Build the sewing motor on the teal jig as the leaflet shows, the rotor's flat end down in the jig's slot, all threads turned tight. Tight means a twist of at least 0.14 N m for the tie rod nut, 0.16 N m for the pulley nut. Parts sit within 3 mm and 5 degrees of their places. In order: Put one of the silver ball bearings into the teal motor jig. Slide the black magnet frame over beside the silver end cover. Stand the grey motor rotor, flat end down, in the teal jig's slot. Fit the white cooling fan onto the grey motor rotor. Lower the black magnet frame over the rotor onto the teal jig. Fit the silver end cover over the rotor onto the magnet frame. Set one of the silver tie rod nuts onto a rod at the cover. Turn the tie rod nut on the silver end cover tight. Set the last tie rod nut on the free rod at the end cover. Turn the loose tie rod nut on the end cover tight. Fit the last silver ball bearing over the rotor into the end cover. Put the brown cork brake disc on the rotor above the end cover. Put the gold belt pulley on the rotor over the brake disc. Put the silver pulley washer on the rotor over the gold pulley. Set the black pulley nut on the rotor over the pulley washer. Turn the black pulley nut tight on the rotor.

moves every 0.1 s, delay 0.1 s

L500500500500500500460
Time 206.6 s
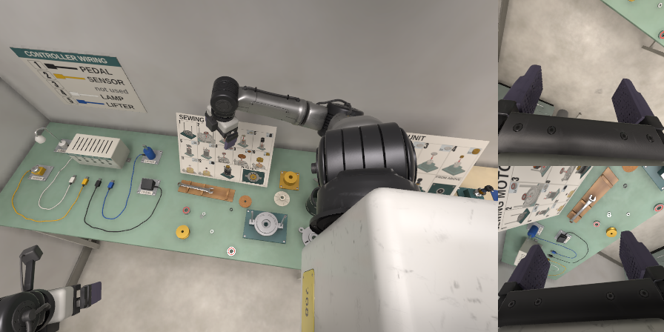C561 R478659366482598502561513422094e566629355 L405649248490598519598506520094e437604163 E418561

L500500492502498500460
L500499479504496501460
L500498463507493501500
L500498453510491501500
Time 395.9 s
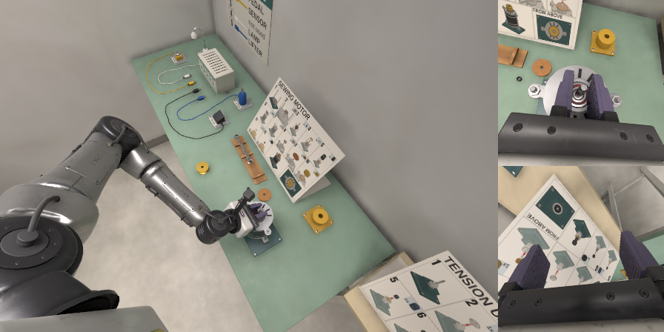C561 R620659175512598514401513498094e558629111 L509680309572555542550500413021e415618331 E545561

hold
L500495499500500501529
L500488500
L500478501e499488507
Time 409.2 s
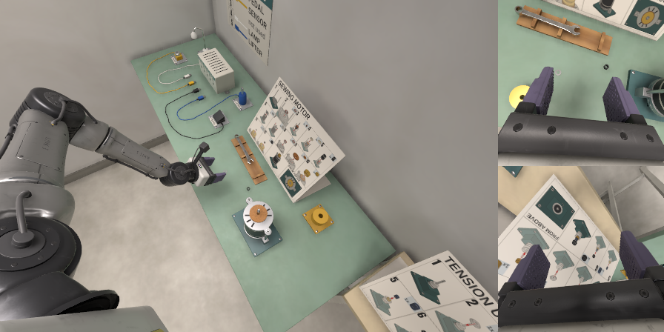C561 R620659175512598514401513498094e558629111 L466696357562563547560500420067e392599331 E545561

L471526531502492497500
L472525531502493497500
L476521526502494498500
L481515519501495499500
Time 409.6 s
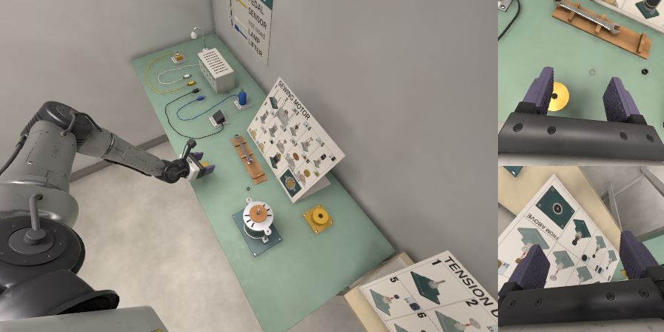C561 R620659175512598514401513498094e558629111 L453707370559559555568500427067e394607329 E545561

L490508510
hold
hold
L501500500
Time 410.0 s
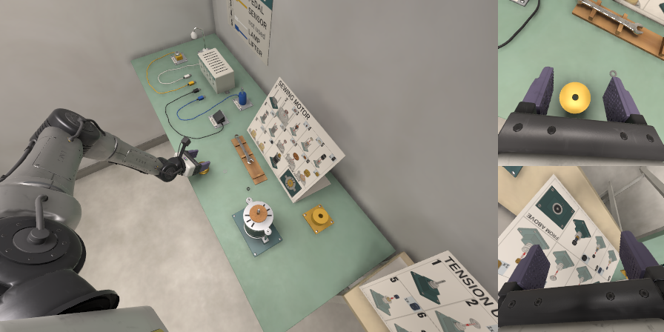C561 R620659175512598514401513498094e558629111 L450710374558558558571500429067e395608328 E545561

L500502500
L501514501501499500500
L501526501
L502531500
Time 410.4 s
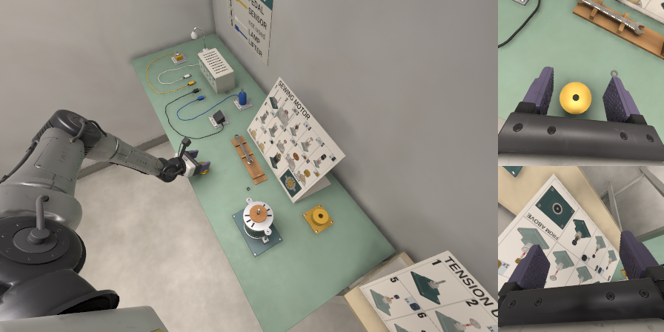C561 R620659175512598514401513498094e558629111 L450714375557557558571500430067e398614327 E545561

L500528500
L499518500
L499509500
hold
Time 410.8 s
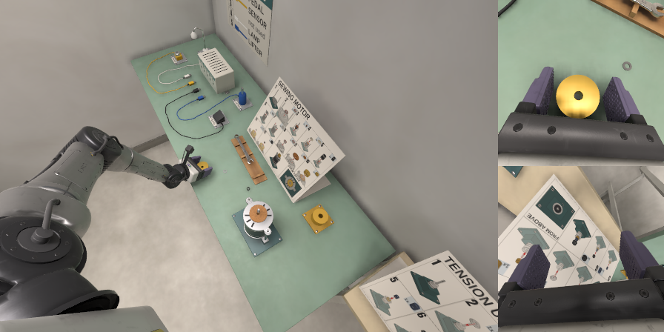C561 R620659175512598514401513498094e558629111 L450723374557557559571500430067e404621325 E545561

L500501500
hold
L500500500500500500460
L500500500500500500460
L500500500500500500460
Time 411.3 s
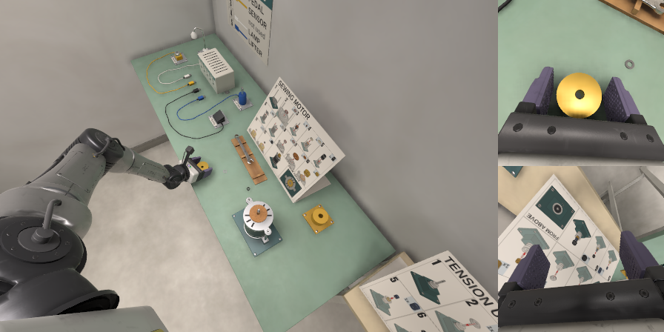C561 R620659175512598514401513498094e558629111 L450724375557557559571501430067e404621325 E545561

hold
L500500500500500500460
L500500500500500500460
L500500500500500500490
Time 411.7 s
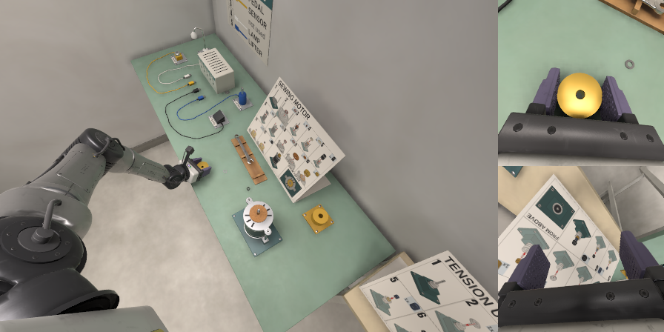C561 R620659175512598514401513498094e558629111 L450724374557557559571500430053e404621325 E545561

L500500500500500500490
L500500500500500500490
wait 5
L505488495500502500500e495488506
L510476488500504500500
L516469479500507500500
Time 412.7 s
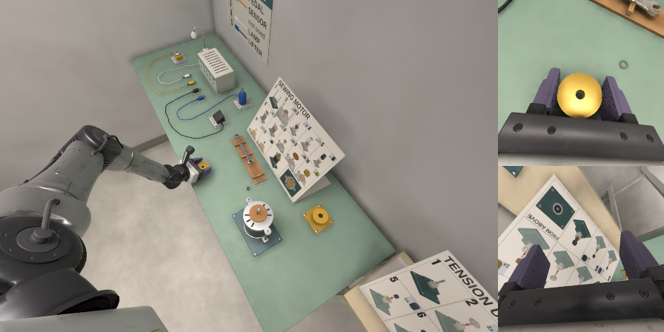C561 R620659175512598514401513498094e558629111 L452719372559557557569501428052e401617327 E545561

L521466470500511500500
L526466465500512500500
L527467464500513499500
L527468463500513499500
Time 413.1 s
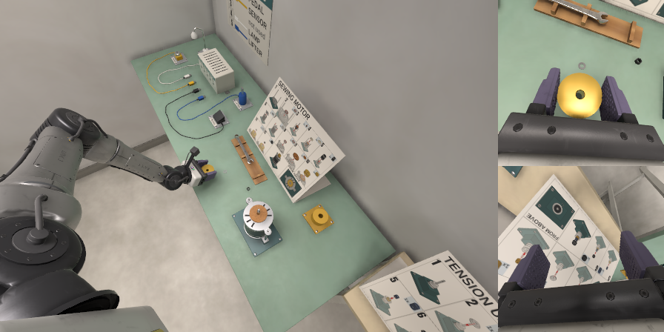C561 R620659175512598514401513498094e558629111 L462705358567558547557500418052e394606329 E545561

L526469463500513500500
L527469463500513500500e496484505
L528469463500513500500e498485505
L527469463500513500500e499488504
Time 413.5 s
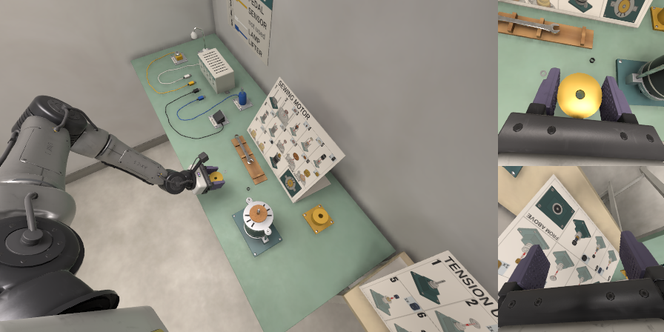C561 R620659175512598514401513498094e558629111 L474692342575558533540501408052e391599331 E545561

L526469463500513500500e500489504
L526470463500512499500
L527469463500512499500
L527469462500513500500
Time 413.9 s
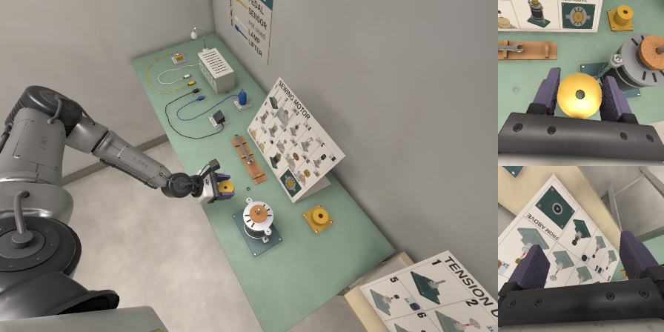C561 R620659175512598514401513498094e558629111 L485679326580557519523501403052e392595332 E545561

L526470464500513500500
L523474468500511500500
L519479473500509500500
L514484479500507500500
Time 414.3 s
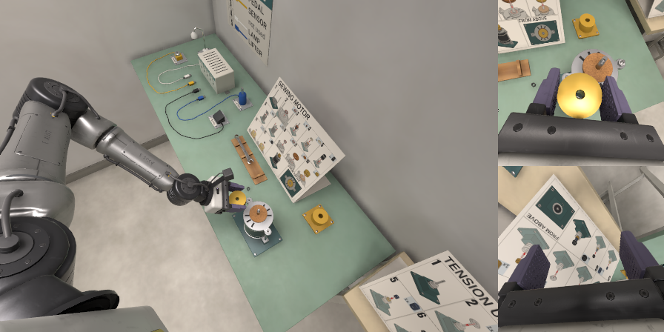C561 R620659175512598514401513498094e558629111 L495667312581558506507501400052e396593336 E545561

L510489485499505500500
L506494492499503500500
L503497496500502500500
L501499498
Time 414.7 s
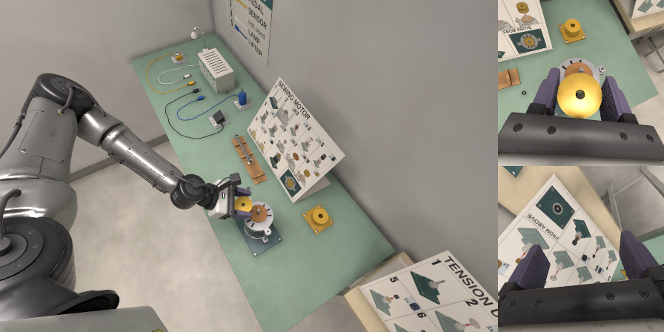C561 R620659175512598514401513498094e558629111 L498664308582558501501500400052e399592337 E545561

hold
hold
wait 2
L509500500e511501504
L518501500e520504507
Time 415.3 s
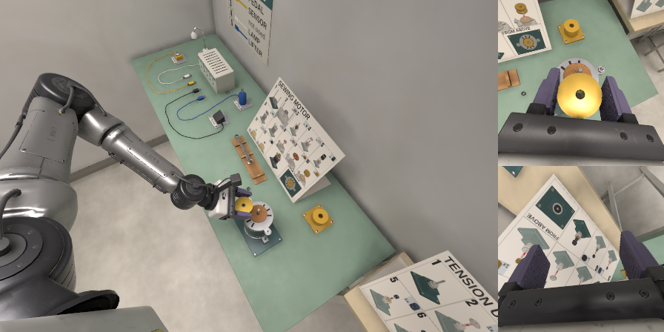C561 R620659175512598514401513498094e558629111 L499664308582558501501500400052e401592338 E545561

L524503500e525506508
L522505500
L516505500
L510505500
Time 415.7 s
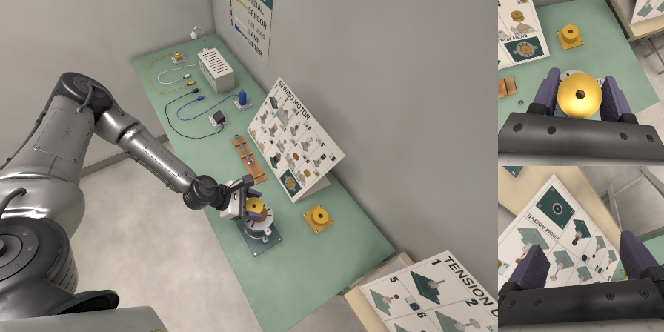C561 R620659175512598514401513498094e558629111 L508666308582558501501500400052e410595340 E545561

L504505500
L501505500
L499505500
L499505500
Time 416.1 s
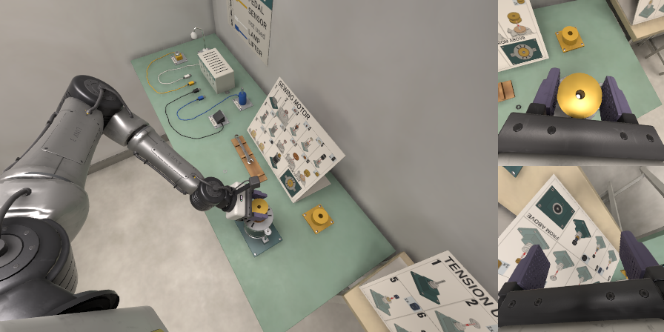C561 R620659175512598514401513498094e558629111 L510668308582558501501500400052e412597340 E545561

L500506500
L500509500
L500511500
L500511500
